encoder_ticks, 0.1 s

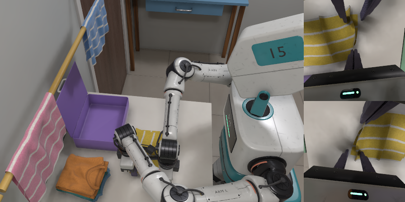R joints 111 -13 -107 81 114 -78 91, 367 112 15, 2 -9 -100, -6 -99 9, 47. L joints 104 21 -106 83 107 -83 -125, 490 89 15, -7 1 -100, 6 100 0, 2. Torso joints 207. Base. Camera 383 634 1054, 4 -67 -74, -100 -6 0
3315,1897,825,2969,3341,1163,3083,47,3226,2282,841,2990,3271,1100,631,2,207,0,0,2048

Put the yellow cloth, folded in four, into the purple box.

3311,1896,821,2970,3337,1168,3085,47,3226,2283,841,2989,3271,1100,630,2,207,0,0,2048
